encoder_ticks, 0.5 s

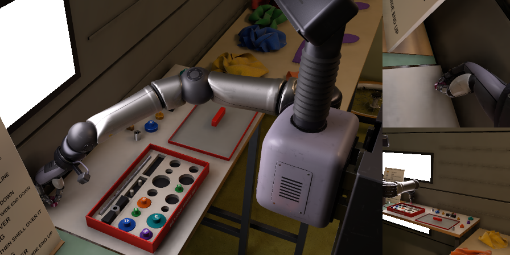R joints 90 -2 70 55 84 40 -151, 609 157 24, 0 0 -100, 81 58 0, 4, tips 13 30 104, 20 45 105, 5 49 106, -9 34 53. Torso joints 809. Base. Camera -87 762 914, 36 -70 -61, -89 -46 0
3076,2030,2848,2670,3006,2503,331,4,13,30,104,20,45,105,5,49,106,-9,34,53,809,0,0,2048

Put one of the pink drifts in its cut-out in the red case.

3188,2145,2845,2922,2970,2538,449,0,13,35,103,19,44,105,5,45,104,-9,35,50,809,0,0,2048
